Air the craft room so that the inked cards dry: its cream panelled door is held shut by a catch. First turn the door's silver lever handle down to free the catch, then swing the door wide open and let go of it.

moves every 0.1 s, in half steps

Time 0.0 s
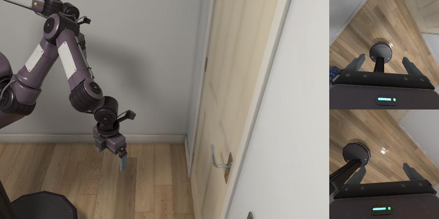C540 R467709428500600500573500432110e422622489 L409695567500600500573500432110e326613565

R496498501 L496498501
R504500499491496501500 L482500496497498501500
R519504500479490506500 L463504490493496502500
R533506502465484510500 L441506487488494504500
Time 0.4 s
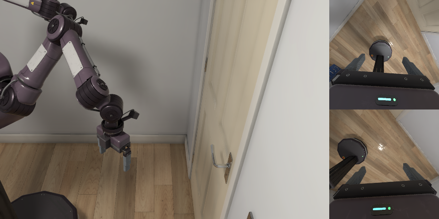C540 R470710427497599489576495436110e424624493 L404695566499600497574499433110e323613567

R544508502454480512500 L423508485485494506500
R552510502449478515500 L413510482483492507500
R559512501447476514500 L408510478483492507500
R563514502445474513500 L406510477484494505500
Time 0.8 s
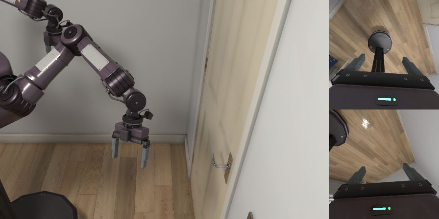C540 R483713428492587451588482455110e428642510 L385698562495599484578494438110e309613577

R563514502445474513500 L404512479485494506500
R562514504448474512500 L403514482485494506500
R561516506448474512500 L404514485485494506500
R561516508448474512500 L407514488487494506500e435542550
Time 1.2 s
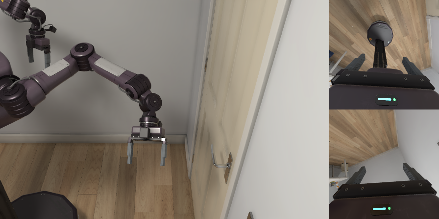C540 R498717429497559419596479482110e429665522 L365701558493596474581490442110e291618588

R558516509448472512500 L411516489487496506500e441556556
R556518510448472510500 L422514493488498504500e450556549
R553518511449472508500 L439510494492498504500e461546535
R553518511450470511500 L460506495495498503500e478530522
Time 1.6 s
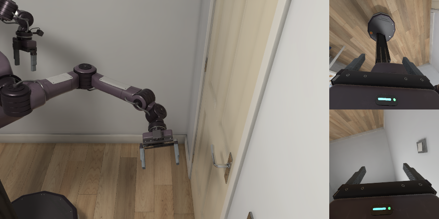C540 R510721432513524404598486510110e426691525 L350704557491594467583488445110e279630598

R551520513452468511500 L482502496e495512509
R549520512453468510500
R546520515450468511500
R545520517450468511500
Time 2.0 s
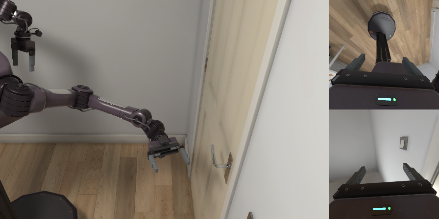C540 R520725435532494406595500533110e420715520 L349704557491594466583488445110e277632599

R542520520452466511500
R537518521452464511500 L496500499
R535520522451464513500
R536522525451462515500
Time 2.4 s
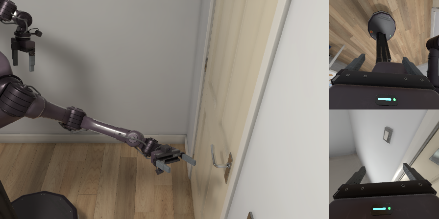C540 R530731441560464429580529553110e412735507 L349704557491594466583488445110e277632599

R534520526451462515500
R530522529450462517500
R528520530450460517500
R527520532452460518500
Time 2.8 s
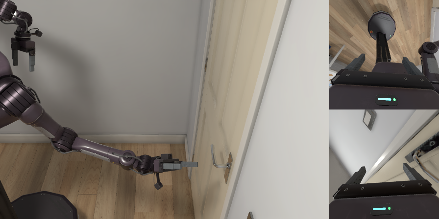C540 R537737447582453466557559557110e405748487 L349704557491594466583488445110e277632599

R525518533451462520500
R522516535451462520500
R520516536453462522500
R519516538452462524500
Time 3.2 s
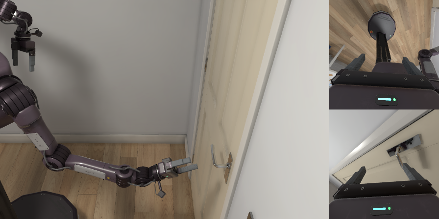C540 R543742456593464508530585543110e403751465 L349704557491594466583488445110e277632599

R521512539452462524500
R522510537452464524500
R520510534454468525500e535460408
R517508531458472524500e538456422
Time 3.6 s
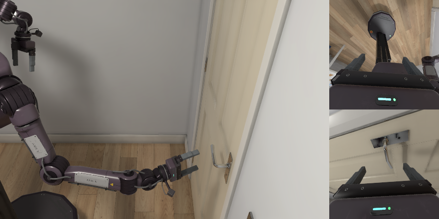C540 R547746464591490540505599514110e407746444 L350704557491594466583489445110e277632599

R513504525464476520500
R507502517477484511500
hold
R497496501497498501500
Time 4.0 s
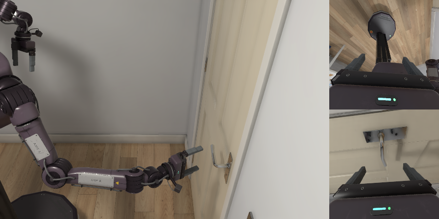C540 R549747467587503549497600500110e413739436 L349704557490594466583489445110e277632599

hold
hold
hold
hold
R496492501 L494498500
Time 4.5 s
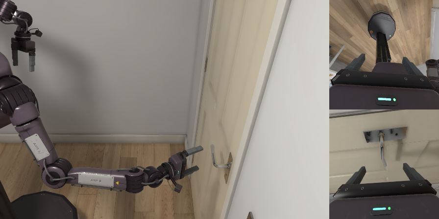C540 R549747466587504549496600499110e413739436 L349704557490594466583489445110e277632599

hold
hold
hold
hold
R530496518500500500460
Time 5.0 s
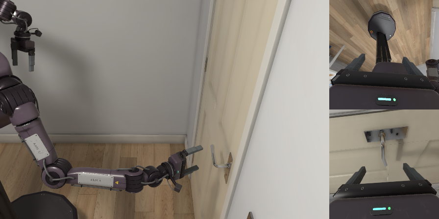C540 R549746466587503549496600499110e413739436 L349704557490594466583489445110e277632599

R561496539500500500460
R572496545500500500460
R566498543
R551496532500500500500
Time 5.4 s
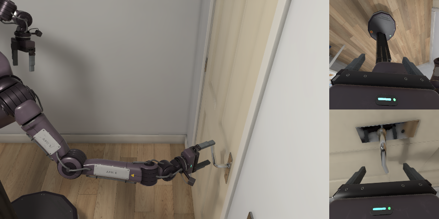C540 R564747476587503550496600500110e428732444 L349704557490594466583489445110e277632599

R532496519
R512496508500500500460
R499496502500500500460
R496498501500500500465
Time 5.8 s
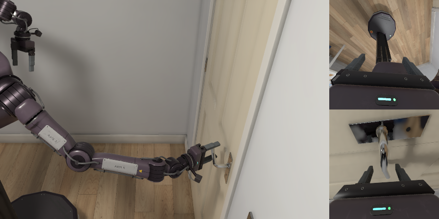C540 R569746478587503550496600500057e433728447 L349704557490594466583489445110e277632599

R496498501500500500460
R497498501500500500460
R498498499500500500472
hold
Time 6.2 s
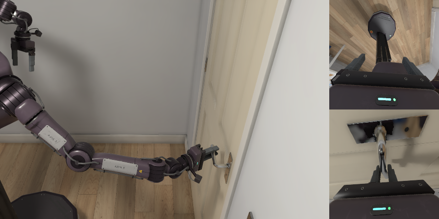C540 R568747478587504550496600499019e433728447 L349704557490594466583489445110e277632599

hold
hold
R496504499488500498500
R496516499472500497500
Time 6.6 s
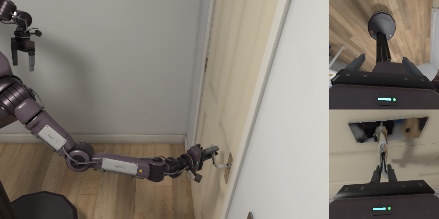C540 R568747478587506550497600493018e433728446 L349704557490594466583489445110e277632599

R497528497465500499500
R497538495464500501500
R496538492464502501500
R497538489464502501500
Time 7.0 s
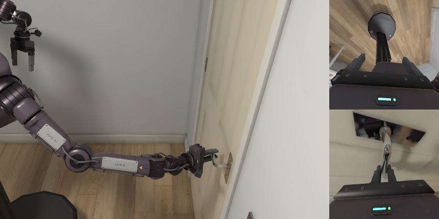C540 R569752477587518546498594465016e433726444 L349704557491594466583488445110e277632599

R498536487462500500500
R497536482462500500500
R498534480464500501500
R496530480466500499500
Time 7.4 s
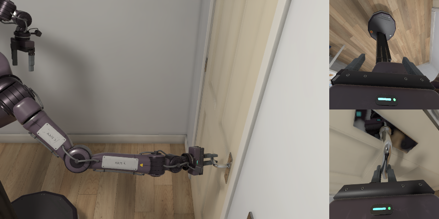C540 R569758475587530539499580440016e434725441 L349704557491594466583488445110e277632599

R493522483477502501500
R487514487489502501500
R473510491497504501500
R458508494502508501500
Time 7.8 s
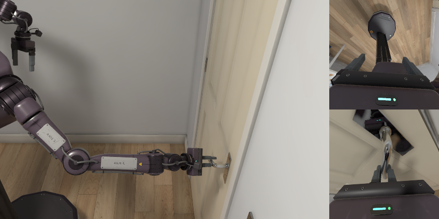C540 R567760474588534534499572431016e431726438 L349704557490593466583489445110e277632599

R439506499504510501500e448530466
R428504501510512501500
R421498510519514500500
R422492514528514499500
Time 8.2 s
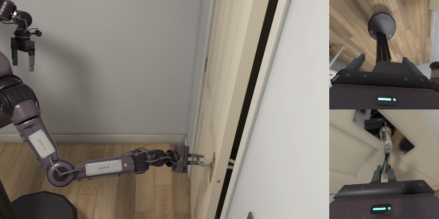C540 R552759476591532528493576435016e416734430 L349704557490594466583489445110e277632599

R422490518535514497500
R422488518535514497500e425540511
R422490518533516496500e425536515
R423490521533516496500e427536522
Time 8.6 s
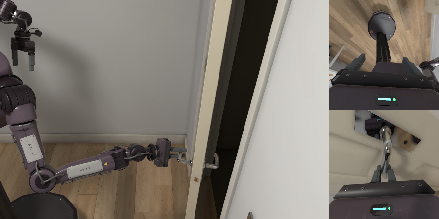C540 R534754481594523524489589455016e399743431 L349704557490593466583488445110e277632599

R425488522534514494500e427534530
R425488523534514492500e427530537
R424488525534516492500e428524539
R424488525534514492500
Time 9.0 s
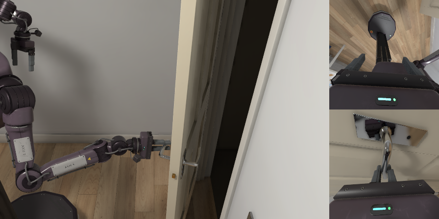C540 R517750487598513517491597477016e382749438 L349704557490594466583488445110e277632599

R430490525532512492500
R440492522530512493500
R454496516525510496500
R469492511521506494500
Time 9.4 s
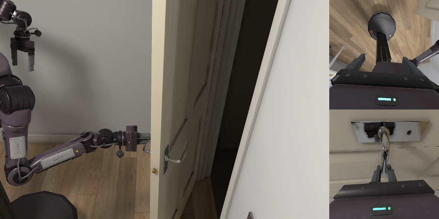C540 R503747493599506509494600495017e370751447 L349704557491593466583488445110e277632599

R484492503
R496492499510502495500
hold
R499492497508500494500
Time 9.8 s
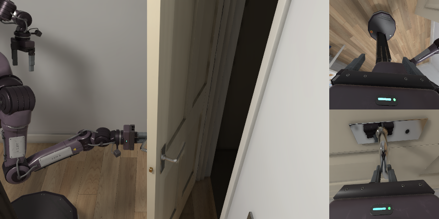C540 R501747494599506508494600498018e368752449 L349704557490594466583488445110e277632599

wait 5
R496490499
hold
hold
hold
R496490499506500496534
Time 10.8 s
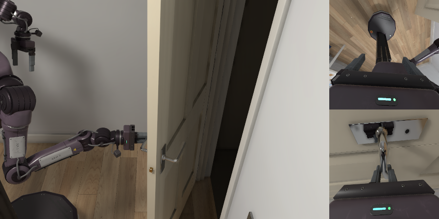C540 R501747494600505508495600499018e367751449 L349704557490594466583489445110e277632599

hold
hold
hold
R496504501
